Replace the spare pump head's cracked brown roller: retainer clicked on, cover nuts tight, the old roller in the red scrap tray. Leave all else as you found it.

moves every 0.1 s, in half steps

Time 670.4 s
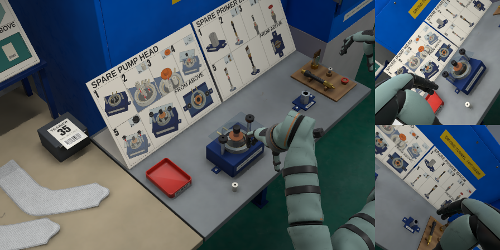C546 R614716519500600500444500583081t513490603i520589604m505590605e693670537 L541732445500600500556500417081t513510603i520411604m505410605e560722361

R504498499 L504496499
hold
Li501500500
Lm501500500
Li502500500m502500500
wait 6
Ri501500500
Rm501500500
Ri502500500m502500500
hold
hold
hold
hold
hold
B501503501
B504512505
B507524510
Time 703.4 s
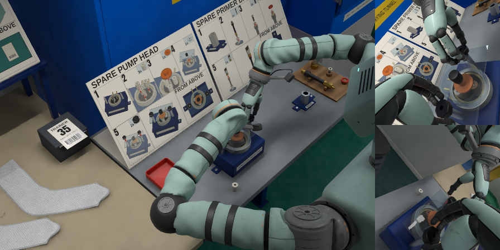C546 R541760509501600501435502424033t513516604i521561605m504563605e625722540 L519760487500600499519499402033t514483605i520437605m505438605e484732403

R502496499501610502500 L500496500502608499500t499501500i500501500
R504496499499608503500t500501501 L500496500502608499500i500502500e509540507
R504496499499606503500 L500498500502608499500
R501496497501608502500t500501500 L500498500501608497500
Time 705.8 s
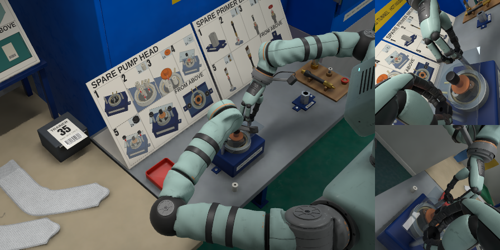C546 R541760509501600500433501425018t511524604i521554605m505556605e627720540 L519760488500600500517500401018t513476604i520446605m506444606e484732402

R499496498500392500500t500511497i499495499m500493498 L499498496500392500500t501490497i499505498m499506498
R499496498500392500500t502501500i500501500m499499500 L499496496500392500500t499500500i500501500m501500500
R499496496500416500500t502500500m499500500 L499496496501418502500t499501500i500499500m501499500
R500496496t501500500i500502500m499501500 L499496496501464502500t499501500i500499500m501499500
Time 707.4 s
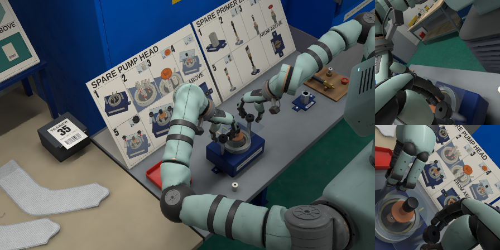C546 R541760508501600499421501561029t513518605i520560605m505560605e623701536 L519760488500600501402500478029t513482605i520441606m505440605e489737414

R500494500503570501500t500505500i500495500m500495500 L502496499500568500500t500495500i500506500m500504500
Rt500504500i500495500m500495500 Lt500495500i500505500m500499500
Rt500504500i500495500m500495500 Lt500495500
Rt501509498i499496499m500495498 L501496497499498503500t500492498i499505499m500505499
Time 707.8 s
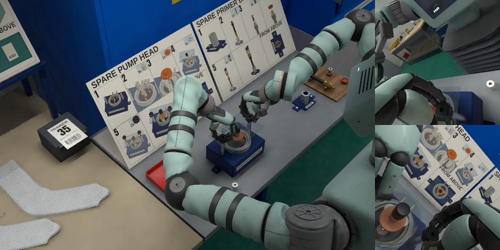C546 R541759509500600500436500577023t513521605i520556606m505556606e616696532 L519759488501600501400501499023t513478605i521444606m505441605e492734420

R503498497502478499500t503528489i498486495m499486493 L501496497499478503500t502475490i498513495m500514495
R503498497500444500500t506543475i497478490m499478488 L503498497500444500500t505462480i497521491m499521491
R503496497500418500500t506543472i497476489m499477487 L501496497500416500500t506460476i496523489m499522489
R504496499500400500500t505543473i496476489m500476487 L501496497500400500500t506460475m499522489e477520436
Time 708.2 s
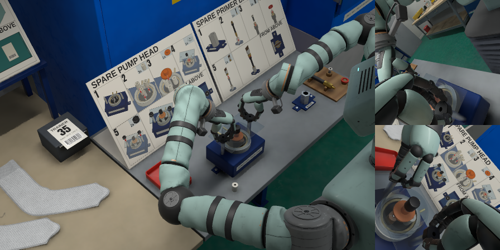C546 R541760508501600500408501539017t514525604i519555605m504556605e624703537 L519760488499600499412499452015t513474604i524448605m502445605e488737412

R502496499498392501500t505541474 L502496499502394499500t505462478i494519492
R502496499498392501500t504539477i497477490m500477488 L504496499502394499500t506467482i493517493m503517492
R502496499498394501500t503535481i497481492m500480490 L503496497502394499500t506472486i493514494m502515493
R502496499498394501500t503530486i495486495m501483493 L504496499500394500500t505479491i494512495m501512494
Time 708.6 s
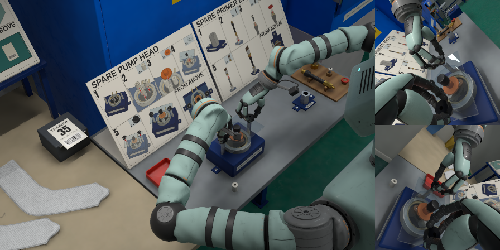C546 R541759508501600500409501459015t513525604i523550604m502555605e632712540 L519760487499600500476500403016t511474603i524447605m504443605e484735401

R500498500498392501500t502523490i494494498m502486494 L502496499499394498500t505485495i494509497m501510496e499462513
R498498501500392500500t501518494i496495499m503489496 L502496499501394497500t505488496i495508497m501508497
R497498499500392500500t500509498i498496499m500493498 L500496500500392500500t502494499i498505499m501504499
R497498499500392500500t499501500i501499500m499499500 L499496498500392500500t499499500i501501500m501500500
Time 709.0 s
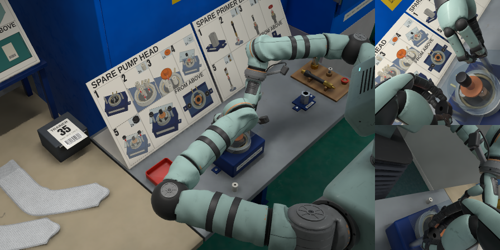C546 R541759509500600500469500405019t514523604i521553605m504556606e620721538 L519760488501600500555500417019t513476604i523445605m504444605e485724407

R497498499500416500500t499500500m498501500 L499496498501418502500t498500500i501500500m500499501
R499498496t499500499i501501499 Lt499500499i501499499m500498500
R499496496504518499500t498500499i500502499m499502499 L499496498498518501500t500500499i500498500m500497500
R499498496504570499500t498499499i500503499m500503499 L500496496498568501500t501501500i500497500m500496500
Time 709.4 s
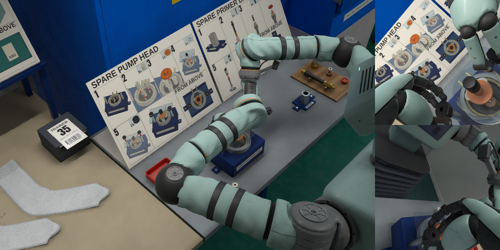C546 R541759509500600500479500402023t514521604i523555604m502558605e613722536 L519759488500600500564500423023t511478604i524444605m504441605e487718413

R500498496502598499500t498493500i499508501m501507500 L500496496500598500500t501507500i499494500m500493500
R501496497500606500500t498493500i498508501m502505500 L499498496500608500500t501507500i498495500m501496500e484574442
R502496499501608502500t499496500i498505501m502502500e565458511 L499498498500608500500t501504500i497496500m501499499
R504496499501608502500m502499500 L499498498500608500500
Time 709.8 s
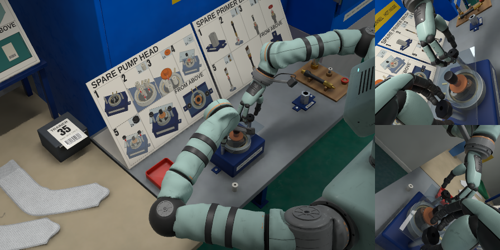C546 R540759509501600501421501439035t513515604i521562605m504563605e628717540 L519759487500600499498499400034t512484604i522439605m505437605e483732401

R504496499501608502500t500501500i499500500 L500496500502608499500m500501500
R502496499500608500500 L502496499502608499500
R501496497500608500500 L499498498500608500500
R501496497503608501500 L500498500500608500500
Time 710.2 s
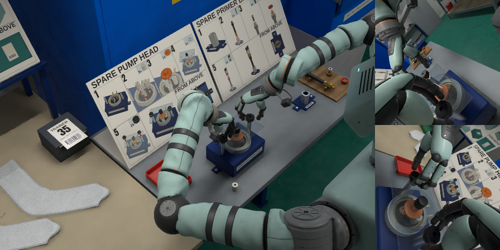C546 R541760508502600499404502528033t513516604i520562605m505562605e629704538 L519759487500600500418500443034t512484604i520438605m505438605e486737406

R500496500503604503500t500505500i500495500m500495500 L502498499500602500500t500495500i500505500m500505500
R500496500503594501500t500510500 L504498499498592501500t500490500i500510500
R502494499504568500500i500495500m500495500 L504496499498568501500i500505500m500505500
R502494499504532500500t500503500m500500499 L502496499501532502500t500497500i499505500m500505500
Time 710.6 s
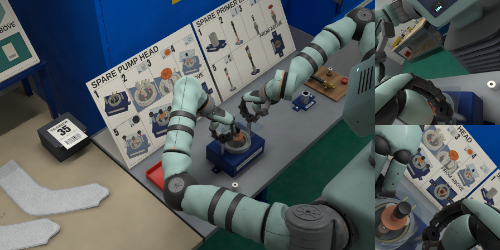C546 R541759509500600499436500577023t512523604i521558605m505558606e616695532 L519759488501600501400501498023t513478604i521443606m505442605e491734420

Rt501507498i499495499m500495498 Lt500501500i499502500m500501500
Rt504527489i498486495m500486494 Lt502481494i498512497m500509496
Rt507542475i496477490m499478489 Lt505462481i497521492m500518491
Rt508544470i496474488m499477487 Lt507453469i496527487m499523487
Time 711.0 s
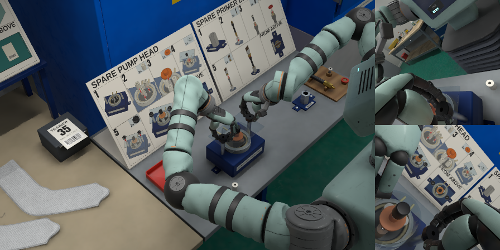C546 R541760509500600500437500578018t512525604i518556605m506556604e615694531 L519759488500600501400500500019t513476604i521445606m506444605e491733420

Rt508545469i497474488m498476487 Lt507455470
R501494497500498500500i498473488 L503496497498498501500i495527487m498524487
R501494497500490500500t508543471i497474489m500477488 L503496497498490501500t507458474i495524489m499523489
R501496497500460500500t508540475i496477490m499478489 L503496497500460500500t506462479i496521491m499520491
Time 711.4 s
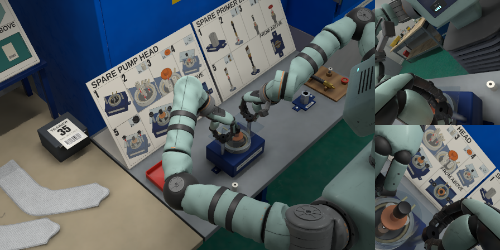C546 R541759509500600500434500575017t511525604i521555605m505556605e616695532 L519759488500600500400500496017t512475604i521447605m504444605e491733420

R501496497500428500500t508536480i496480492m499481491 L504496499500428500500t505467483i496517493m500517492e481528452
R501496497498408501500t507530485i497484494m500485493 L502498499500408500500t503473489i495511496m502514494
R501496497497398499500t507526489i497486496m501487495 L501496497500398500500t503480493i494507498m502510496
R501496497500394500500t506523491i498486496m501488496 L501498497502394499500t502485495i496507498m502508497
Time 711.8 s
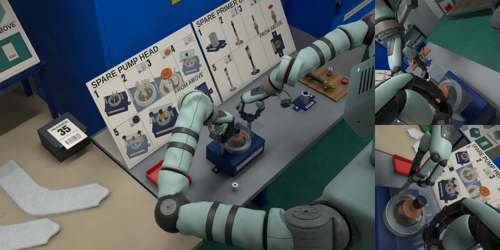C546 R541759509501600500400501509018t512525604i520557605m505556605e629705538 L519759488500600499431499428018t513476604i522447605m505444605e486737407

R501496497500392500500t505522491i498486496m501488496 L499498498502392499500t501487496i497507498m501507498
R500498496500392500500t504521492i499486496m500489496 L499498498502394499500e491474476
R500498496498392501500t504522492 L499498498500394500500t501480493i497510496m500511496
R502498495497392499500t505525490i498485495m500487495 L499498496500392500500t502473489i497514495m500514494
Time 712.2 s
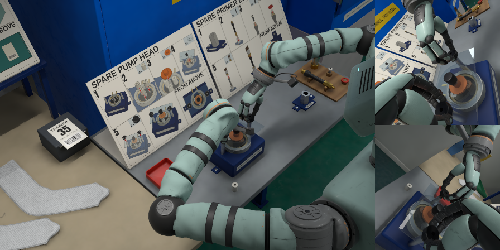C546 R541759509500600500426500433019t512524604i521556605m505555605e629715540 L519759488500600499506499400018t514476604i521446605m505443605e483730401

R502498495500390500500t504520493i498489497m500490496 L499498496500392500500t501477492i497512496m500512495
R502498495502390499500t502507498i499496499m500497499 L499498496500392500500t500492498i499504499m500504499
R504496494502400499500t500499500i500501500m500501500 L499496496502400499500t500501500i499499500m500499500
R502496495502440499500i500502500m500502500 L499496496503440501500t500502500i499499500m500498500
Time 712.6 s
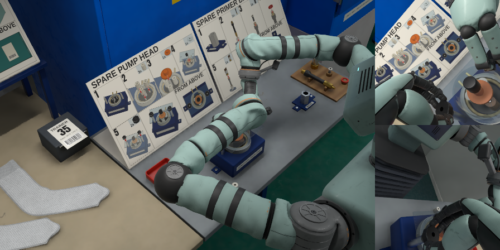C546 R541759509499600499492499400022t511522604i520557606m505556606e613721536 L519759488500600501573500431021t514478604i522445606m504443605e487716412

R502496495503488497500t501499500i500502500m500502500 L499496496501490502500t499502500i499498500m500497500e504504509
R502498495503544497500t501499500i500503500m500503500 L502496495497544499500t499502500i500498500m500497501
R501498497502588499500t501495500i500505500m500506500 L502498495497588499500t499505500i500494500m500494501
R503496497502604499500t502495500i500504500m500504500e577478522 L501498497500606500500t499504500i499494499m501497500
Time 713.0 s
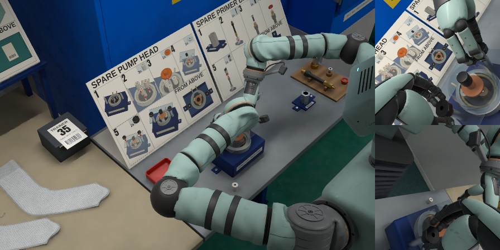C546 R541759509501600500452501412030t512518604i520561606m505561606e619721538 L519759487500600499538499408030t513482604i522440606m504438606e485722408

R504496499503608501500 L501496497502608499500
R502498499501608502500t501499500 L502496499502608499500i499499500
R502498499499608503500 L498496501502608499500
R502498499501608502500 L498498501501610497500
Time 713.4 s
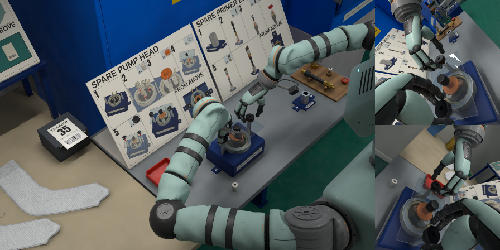C546 R541759509501600500403501476034t513516604i520562606m505562606e631710540 L519759487499600499458499409033t513483604i520438605m505438605e483733401

R501496497501606502500 L500498500501608497500
R501496497501608502500 L502496499502606499500
R501496497503608501500t500503500i500496500m500497500 L502496499500606500500t500497500i500503500m500503500
R502494499503600501500t500505500i500494500m500494500 L502496499500598500500t500495500i500505500m500505500
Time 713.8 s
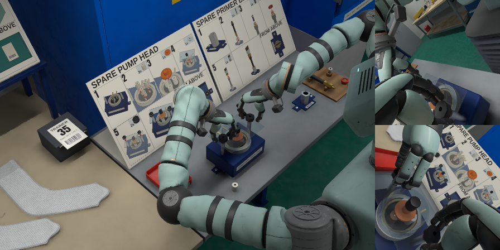C546 R541760508501600499411502546032t513517604i520562606m505562606e624699536 L519759487500600500408500461032t513483604i520438605m505439605e487735412

R500494500503584501500i500494500 L502496499500584500500i500505500m500505500
R502494499504550500500t500504500m500499500 L504496499500548500500t500496500i500505500
Rt500504500i499500499 L504496499t500496500i500501500m500500499
R501496497 Lt499499500
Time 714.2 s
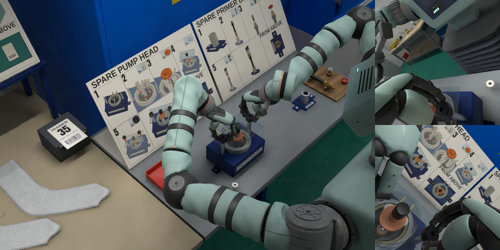C546 R541759509500600500437500577024t513522604i520558605m505558606e615693531 L519759488500600501400500499023t513478605i520443606m505441605e491733420

R501496497502492499500t500507498i499493498m500495498 L503496497498492501500t501482494i498510497m500511496
R502498499500460500500t503526489i498483495m500485494 L502496499498460501500t504464483i497520493m499520492
R502498499500428500500t506541475i497474490m499477488 L502498499501428502500t508454469i496526488m499526487e481526452
R503496497500408500500t507545470i496473488m499476487 L501496497501408502500
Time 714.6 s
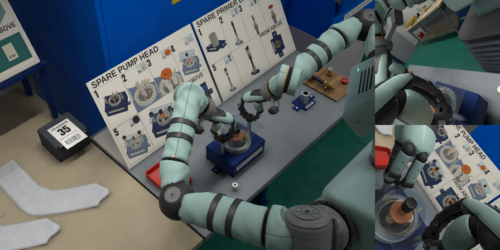C546 R541759509501600500412501548019t512525604i518556605m506556605e622698535 L519759488499600500408499461017t514475604i521447605m504444604e488735414

R503496497498396501500i497472488 L501496497502396499500t506455469
R501498497498392501500m498475486 L501496497502392499500t505457472i495523490
R502498499498392501500t509541473i496474489m499476488 L501496497502392499500t504461476i495521491m501522489
R502498499498394501500t510538478i496478491m500479490 L501498497502394499500t502466482i496518493m501519492
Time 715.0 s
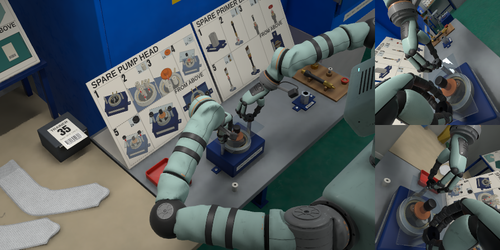C546 R541759509501600500405501468018t508526603i519555605m505556605e632708539 L519759488499600500466500406017t515474604i521446605m503444605e484733401

R501498497500394500500t510532484i497481493m499482492 L499498498501394497500t501472487i496515495m502516494e497466499
R500498500500392500500t509527488i501484494m501486494 L499496498499394498500t500476491i496513496m502514495
R499498498499390498500t503520493i503486496m504492496 L499498498500394500500t500483494i497509497m500510496
R502498495500390500500t499507498i499495499m499497499 L499498498500392500500t500494499i500504499m499504499
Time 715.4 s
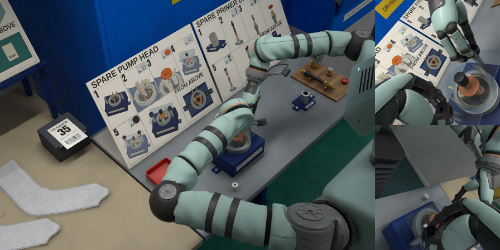C546 R541759509500600500450500413019t514525604i519557606m504555605e622719539 L519759488500600500536500407019t514476604i520446605m505444605e484723405

R504498494500400500500t497500500i496500500m498499500 L499496496500400500500t500499500i501500500m499500500
R502498495502440499500t498500500i497501500m498501500 L500496496501440502500t500499499i501499500m499498500
R500498496504490499500t499499500i498502500m499502500 L500496496501488502500t500500499i501498500m499498500
R500496496504544499500t499499499i499503499m499502499e530492512 L500498496500544500500t500500499i500497500m499497500
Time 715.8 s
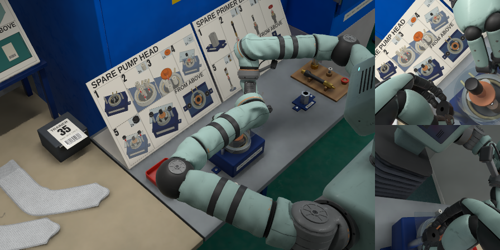C546 R541759509500600500487500401024t512521605i515559606m501556605e612720536 L519759488500600500570500428023t515478604i522443605m504442605e488714414

R500498496502586499500t499495499i499506500m499506500 L500498496499588498500t499505500i500494500m500495500
R501498497502604499500t500493499i502505500m502506500 L500496496500606500500t499507500i499494500m501494500
R502496499500608500500t501494500i503502500m503504500 L501496497501608502500t499505501i499496500m501497500e487566449
R504496499501610502500t501498501i503499500 L500496500502608499500i498499500m501500500
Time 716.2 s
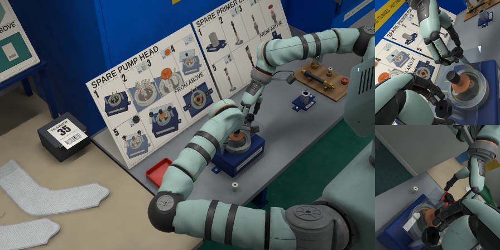C546 R541759509502600501421502439035t512515604i517563605m503562605e627715540 L519759487499600499498499400034t514484604i521438606m504436606e483727402

R504496499501608502500t501501501i503499500m503500500 L498498501502610499500t499500500
R502496499501608502500 L500498500502610499500m501501500
R501496497501608502500 L500496500501606497500
R501496497501608502500 L500496500499606498500
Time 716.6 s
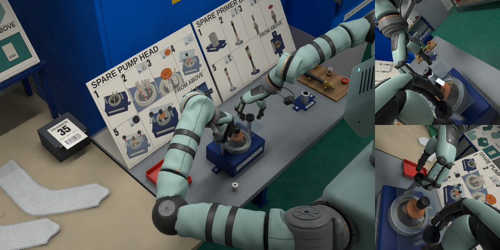C546 R541759509502600499402502518034t512516605i519562605m505562605e630703538 L519759487500600500425500434033t513484604i520438605m505438606e485735404

R499496498501606502500t500503500i501497500m500498501 L502496499500606500500t500498500i500503500m500503500
R499494498503598503500t500505500i501495500m500493501 L502496499500598500500t500492500i500506500m500506500
R502494499504586500500t500505500i500494500m500495500 L502496499500584500500t500493500
R502494499504552500500t500505500i500494500m500494500 L504496499500550500500t500496500i500506500m500506500
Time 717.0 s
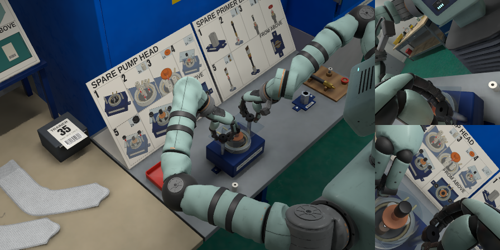C546 R541759509500600499434501575025t513521605i520558606m505558606e617693531 L519759488501600501400501497023t513478604i520443606m505442606e490733419

Rt500505500i500499500m500499499 Lt500501500i500501499m500501499
Rt500505500 Lt501481494i499510497m500510496
Rt501510497i499493498m500493497 Lt504464483i497518493m499518491
Rt503528488i497481494m499483493 Lt504464482m499518491
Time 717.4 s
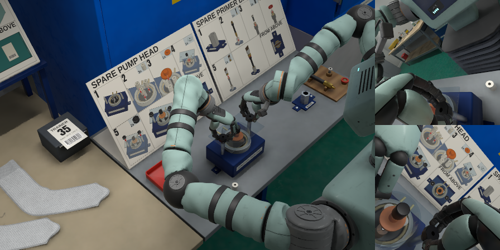C546 R541759509500600500437500578021t513524604i521557606m505557605e615691530 L519759488500600500400501500018t513476604i520446605m505444605e491732420

Rt506541475i496473489m499475488 Lt504465482i497517493m499519491
R501496497t507543472i496473488m499476487 Lt505462478i498520492m499521490
R501496497t507542473 Lt505459474i498522490m499523488
Rt506540476i498474489m500478488 Lt504464480i497518493m499520491
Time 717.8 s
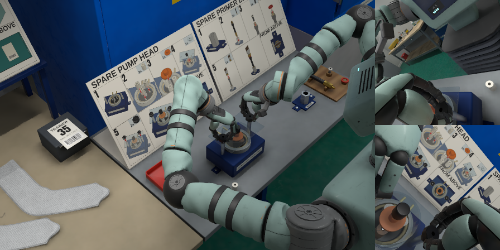C546 R541759509500600501437500578018t512525604i519556605m505555605e615691530 L519759487500600500400500500017t515475604i517446605m504445605e491732420

Rt505536480i498477491m500480490 Lt502468484i498516494m500517492
Rt504531485i499480493m500483492 Lt501467483i501518493
Rt504526489i499483495m499485494 Lt500466482m502517492
Rt504520493i498488497m498489496 Lt497472487i499514495m501514494
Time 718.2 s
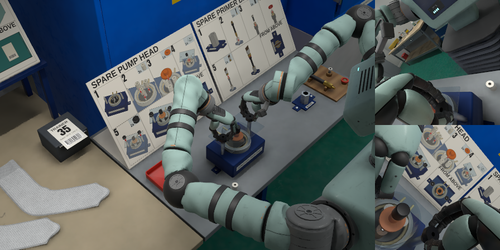C546 R541759509500600501437500577018t510524604i521555606m506555605e615691530 L519759488500600500400500500017t517475604i519446605m504445605e491732420

R501498497498498501500t505516495i498490497m499491497 L501496497501498502500t495479492i500511497m501510496
R501498497498476501500t505513496i498491497m500492497 L502496499501476502500t494485495i500508498m501508497
R501498497500442500500t505512497i498492498m500493498e542530526 L503498497500442500500t495486495i499507498m500508497
R503498497499418498500t505515495i498491497m500492497 L501498497500416500500
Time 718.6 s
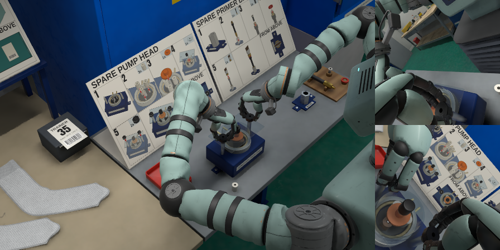C546 R540759509501600500417500555020t512523604i520556606m505556605e620694533 L519759487500600500405500470019t512477604i520447605m505444605e489734415

R503498497499402498500t504518494i498489496m500490496 L500496500500402500500t499482494e477516436
R501498497498394501500t504518494 L500498500502394499500t500481494m500510496
R501498497498392501500 L497498499502392499500t501481494i498507498m500511496
R501498497498394501500 L497496499502394499500
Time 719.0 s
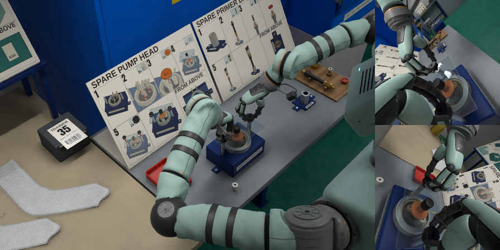C546 R541759509501600501403501478020t512524604i520556605m504555605e631704538 L519759488500600499456499410019t512476604i520446605m506443605e484733402

R501498497498394501500 L497498499502394499500
R501498497500392500500 L497498497502392499500
R501498497500390500500 L497496497500392500500e507456534
R500498496499392498500t501509498i499494499m500495499 L497498497500392500500t500491497i499504499m499505498
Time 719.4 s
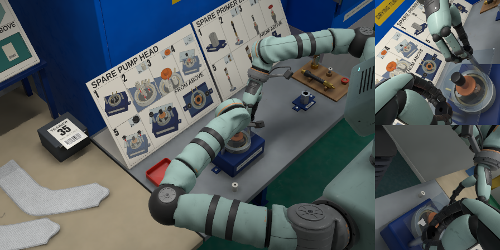C546 R541759509500600500451500413020t513524604i520556605m504555605e624716539 L520759488501600500536499407019t512476604i520446605m506443605e484724403

R500498496499392498500t499500500i500499500m500499500 L499498496501390502500t499500500i500501500m500501500
R502498495500418500500t500499500i500501500m500501500 L499496496501418502500t499501500i500499500m500499500
R502498495500464500500t500499500i500502500m500502500 L499496496501464502500t499502500i500499500m500499500
R500498496502518499500t500499500i500502500m500503500 L500496496501518502500t499501500i500498500m500498500
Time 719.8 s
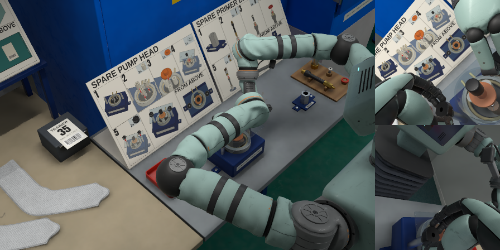C546 R540759509500600499493499400024t513520605i520558606m504557605e611719535 L519759488500600500573500432024t513479604i521444605m506442605e488712414

R501496497504570499500t500498500i500503500m500503500 L500496496500570500500t499502500i500497500m500497500
R503496497502600499500t500496500i500504500m501505500e578482523 L500498496498600501500t500505500i499494500m500496500
R501496497501608502500t500496500 L501498497501608502500i499494500
R502496499501608502500 L501496497502608499500i500497500
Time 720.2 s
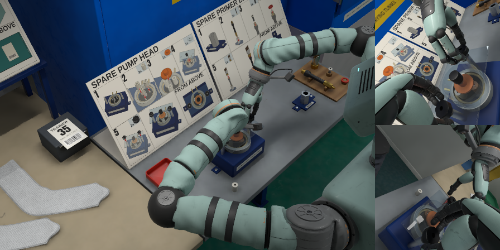C546 R540759509501600501435501424031t512517605i520561606m505561606e625715539 L519759487499600499519499402032t512482604i520439605m506438605e483724403

R502496499501608502500t500499500 L499496498502610499500t500501500e498552479
R501496497501608502500 L498496501502608499500
R501496497499608503500 L498498501502608499500
R501496497499608503500 L500498500501608497500
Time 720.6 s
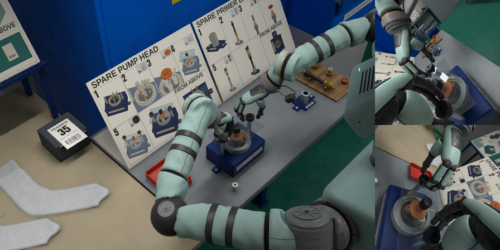C546 R541760509502600500400502507033t512516604i520562606m505562606e631702538 L519759487499600500432499427033t512484604i520438605m506438605e484733403

R501496497501608502500 L502496499499608498500
R501494497503604501500t500506500i500494500m500494500 L502496499500602500500t500495500i500505500m500505500
R499494498503594503500 L502496499500592500500
R501494497505568502500i500494500m500494500 L502496499501566502500t500495500i499505500m500506500
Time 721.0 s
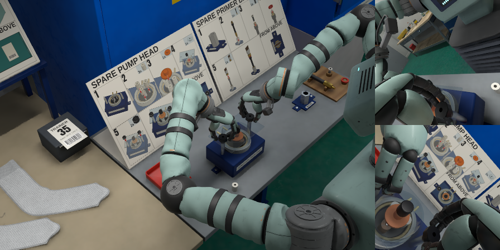C546 R540759509500600499431501572024t512521605i520557606m505558606e618692531 L519759488501600501400501492026t512480604i520442605m506441606e489733417

R501494497504532500500t500505500i500495500m500499500 L502496499501530502500t500496500i499505500m500506500
R503496497502506499500i500499499 Lt500496500i500505500m500501500
R504496499t501504499i499497499m500496498 L504498499499498503500t501496499i500502499m499503498
R502496499500478500500t502510497i499493498m500491497 L502498499499476503500t501489497i499504498m499506497
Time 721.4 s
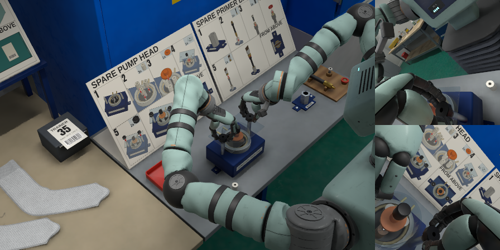C546 R540759509500600500434500575022t512523605i520557606m505558606e615690529 L519759488500600500400500496022t512479604i520444605m505443605e491731420

R502496499500444500500t502516495i498489497m500488496 L501498497500442500500t502487496i499505498m499507497
R504496499500416500500t502518494i498489497e564546537 L501496497500416500500t501487497i499507499m500507498
R503496497500402500500t500518494 L501496497500402500500t501486496i499508498m500508497
R503496497498396501500i499490497 L501496497502396499500t501485495i499509497m500509497
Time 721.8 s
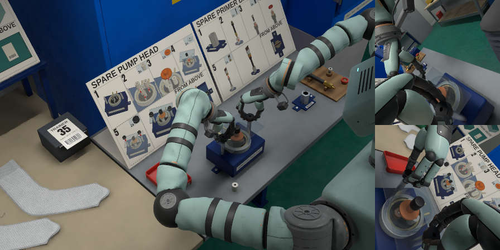C546 R541759508502600501402501520019t514524604i520555605m505556606e627698536 L519759488499600499423499436020t513477604i520444605m505444605e486733408

R502496499498394501500 L501496497504396499500t501483495i499510497e483490446
R502496499498396501500m500489496 L501496497502396499500m500509497
R500498500498396501500 L501498497502394499500
R500498500498392501500 L501498497502392499500
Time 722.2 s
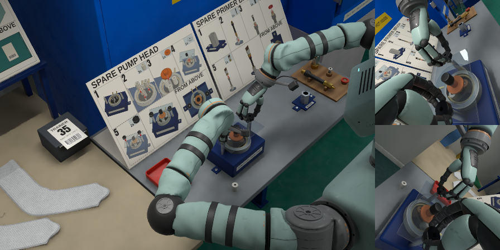C546 R541759509501600501413502451019t513524604i521554605m506556606e630709539 L519759488500600499484499401020t513477604i521444605m505444605e483727400

R501498497498392501500 L501496497502392499500e508458531
R501498497497392499500 L501496497502392499500
R499498496497392499500 L501496497500392500500
R499496496498412501500 L499494498501412502500
